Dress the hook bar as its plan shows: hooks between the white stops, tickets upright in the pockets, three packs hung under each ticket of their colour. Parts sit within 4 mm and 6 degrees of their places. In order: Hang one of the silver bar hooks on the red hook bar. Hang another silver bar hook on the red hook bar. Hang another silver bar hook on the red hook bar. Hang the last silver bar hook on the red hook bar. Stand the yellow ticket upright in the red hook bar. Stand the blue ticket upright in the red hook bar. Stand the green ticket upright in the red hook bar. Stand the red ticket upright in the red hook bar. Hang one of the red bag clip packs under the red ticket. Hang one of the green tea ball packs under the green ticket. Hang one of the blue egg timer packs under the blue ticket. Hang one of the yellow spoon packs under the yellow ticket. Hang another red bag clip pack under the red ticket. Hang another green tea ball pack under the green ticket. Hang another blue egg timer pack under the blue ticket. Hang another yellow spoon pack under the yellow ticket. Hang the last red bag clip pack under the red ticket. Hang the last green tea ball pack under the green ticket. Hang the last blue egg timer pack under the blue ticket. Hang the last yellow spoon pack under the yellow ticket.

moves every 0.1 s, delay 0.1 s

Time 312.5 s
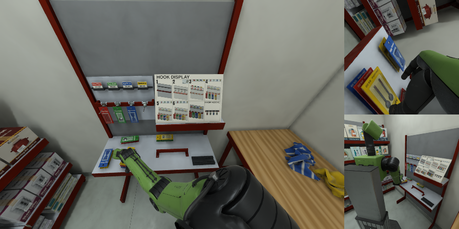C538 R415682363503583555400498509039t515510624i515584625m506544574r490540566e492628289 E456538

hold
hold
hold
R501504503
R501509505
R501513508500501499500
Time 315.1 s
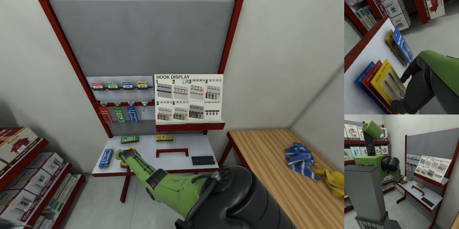C538 R416690368506584554401500511025t515518624i515573625m506544572r490540564e488623296 E456538

Rt501510498m500500497r500500497
Rm500500497r500500497
Rm500500497
Ri501489498m500500497r500500497
hold
R500497500m500500497r500501497
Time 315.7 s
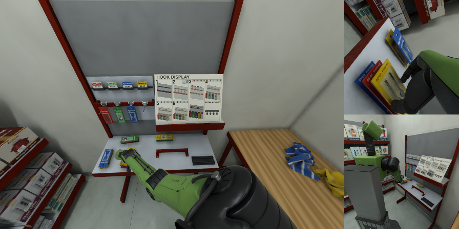C538 R416690368506584554401500511025t515518624i515573625m506544567r490540559e488623296 E456538

R500492500
R501485501501500500500t500510499m500500497
R501478503503499501500m500501498r500501499
R504474507508498502500
R508474511513496502500
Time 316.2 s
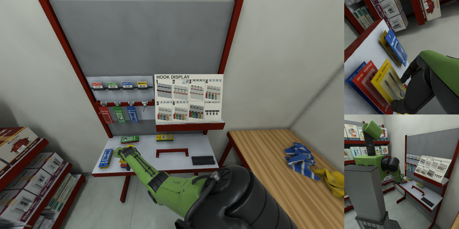C538 R417681369504581559400498509026t515518624i515573625m506545563r490542556e492626293 E456538

R513478515518495502500r499501499
R516482517522494502500
R519486517524494501500
R520487516525495500500
R521488514526495500500
